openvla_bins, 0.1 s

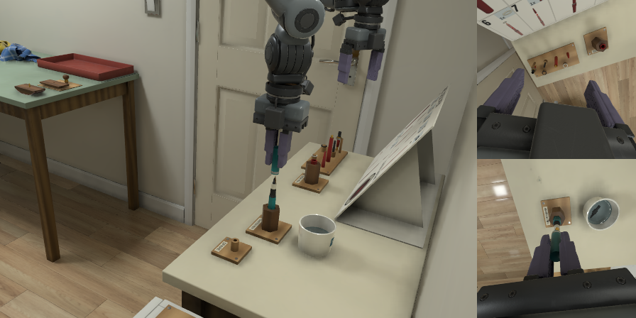R 76 -1 849, -6 91 41, 90 23 -38, 15. L 311 -214 1105, -6 91 41, -87 16 -47, 94. Base. Camera 518, 6 -91 -41

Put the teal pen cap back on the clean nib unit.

128 134 131 128 128 128 0 128 128 128 128 128 128 255 128 128 128
